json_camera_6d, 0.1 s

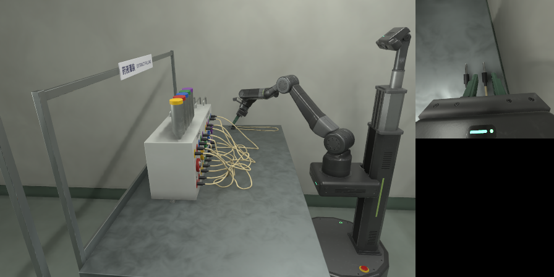R 197 -123 2107, -47 77 43, 24 -36 90, 30. Base. Camera 686, -5 -93 -36
{"arm": {"position": [0.197, -0.123, 2.107], "rotation": [-0.850, -0.527, 0.016, 0.239, -0.358, 0.903], "gripper": 0.030}, "base": [0.000, 0.000, 0.000]}

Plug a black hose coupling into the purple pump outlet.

{"arm": {"position": [0.199, -0.105, 2.114], "rotation": [-0.825, -0.565, -0.002, 0.244, -0.359, 0.901], "gripper": 0.030}, "base": [0.000, 0.000, 0.000]}
